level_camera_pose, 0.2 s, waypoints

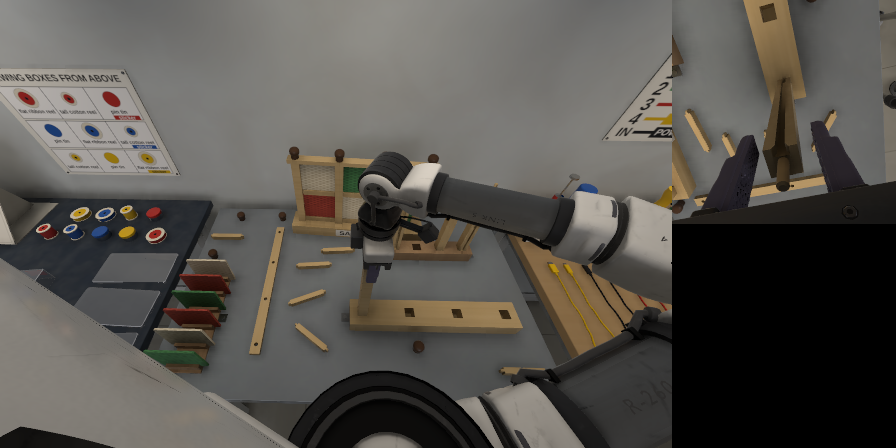R 71 472 310, 0 100 1, -2 1 -100, 46. Base. Head 26 48. Camera 1453, 0 74 67, 100 0 0
R518618328500600501498501400046 B500500500 E500500

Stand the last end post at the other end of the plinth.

R518608328
